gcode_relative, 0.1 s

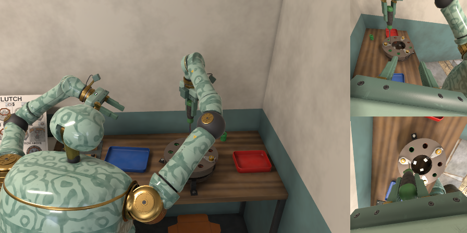R 609 -255 268, 1 0 -100, -66 -75 -1, 29. L 488 11 286, 1 -91 -42, -100 0 -1, 52. Base. Camera -514 -491 991, 81 22 -55, 27 -96 2

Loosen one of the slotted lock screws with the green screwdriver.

T1 G91 G1 X-0.4 Y-0.1 Z0.0 A0.0 B0.0 C11.7 S18.9
